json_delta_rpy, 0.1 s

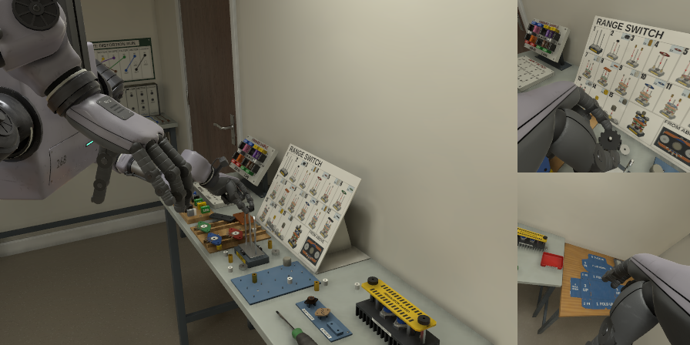R 325 -310 514, 0 0 -100, 100 0 0, 96, tips 15 -12 123, 26 105 124, 5 106 125, -16 106 122, -40 102 103. L 344 457 164, 59 -16 -79, -13 -99 10, 17, tips 15 -22 124, 22 -64 125, 5 -44 67, -12 -41 60, -27 -39 54. Base. Camera 554 -887 752, -12 94 -33, 99 11 -4

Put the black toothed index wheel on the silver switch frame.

{"left": {"position": {"x": -1.3, "y": -0.2, "z": -2.9}, "rotation": {"roll": -0.3, "pitch": -1.2, "yaw": 0.0}, "grip": 0.02}}
